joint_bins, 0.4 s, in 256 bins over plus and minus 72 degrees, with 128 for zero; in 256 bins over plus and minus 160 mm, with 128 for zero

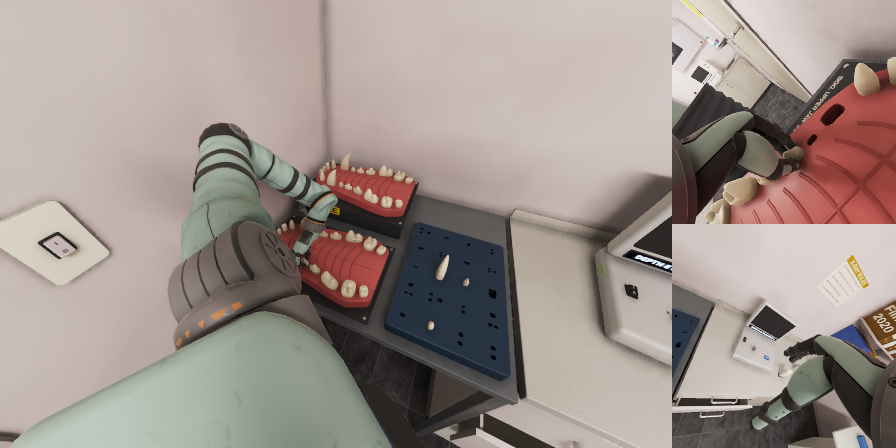R joints 142 64 -92 80 -108 112 -171, 429 -172 624, 0 0 -100, 100 0 0, 81, tips 13 -10 103, 18 89 104, 3 90 105. L joints 31 94 -76 95 -92 90 -3, 184 507 21, 0 0 -100, 89 46 0, 9, tips 12 -27 104, 20 -49 106, 6 -49 106. Torso joints 442. Base. Head 58 44. Camera 35 72 608, 38 62 -69, 85 -52 0

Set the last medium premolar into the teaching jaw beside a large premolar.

128 128 128 128 128 128 128 255 128 128 128 128 128 128 128 128 128 128 126 128 126 128 127 128 0 128 128 128 128 128 128 128 128 128 128 128 128 128 128 128
